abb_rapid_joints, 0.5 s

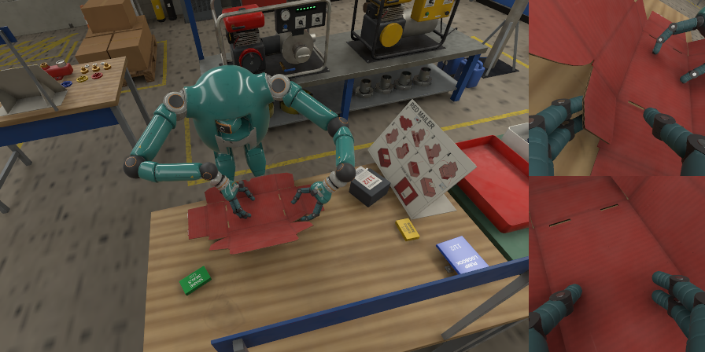R joints 81 57 -65 118 61 -52 105, 491 -11 822, 30 54 -78, 91 -40 7, 80, tips 0 -49 146, 12 48 147, -12 48 146. L joints 68 56 -30 75 -71 79 -135, 586 184 859, 2 -74 -67, -92 -28 28, 61, tips 0 39 146, 12 -40 146, -12 -38 147. Torso joints 407. Base. Camera 1245 -23 1812, -67 8 -73, 20 98 -8
T_ROB_R: MoveAbsJ [81.1,56.5,-64.8,117.6,60.8,-52.1,104.5], vmax, fine, tool0;
T_ROB_R: g_MoveTo 79.6;
T_ROB_R: Set_thumb [0.0,-48.9,145.6];
T_ROB_R: Set_index [11.5,47.6,146.5];
T_ROB_R: Set_middle [-11.5,48.0,146.3];
T_ROB_L: MoveAbsJ [68.2,56.3,-30.3,74.5,-71.4,78.6,-135.5], vmax, fine, tool0;
T_ROB_L: g_MoveTo 60.6;
T_ROB_L: Set_thumb [0.0,39.0,145.7];
T_ROB_L: Set_index [11.5,-39.7,146.4];
T_ROB_L: Set_middle [-11.5,-37.7,146.7];
Set_torso [407.1];
Set_base [0.0,0.0,0.0];

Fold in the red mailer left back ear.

T_ROB_R: MoveAbsJ [80.3,55.3,-66.0,117.3,57.0,-53.2,106.1], vmax, fine, tool0;
T_ROB_R: g_MoveTo 87.7;
T_ROB_R: Set_thumb [0.0,-55.8,145.6];
T_ROB_R: Set_index [11.5,48.5,146.5];
T_ROB_R: Set_middle [-11.5,50.7,146.4];
T_ROB_L: MoveAbsJ [64.5,60.8,-31.4,101.1,-84.4,64.9,-118.3], vmax, fine, tool0;
T_ROB_L: g_MoveTo 59.2;
T_ROB_L: Set_thumb [0.0,38.9,145.7];
T_ROB_L: Set_index [11.5,-37.0,146.4];
T_ROB_L: Set_middle [-11.5,-37.4,146.6];
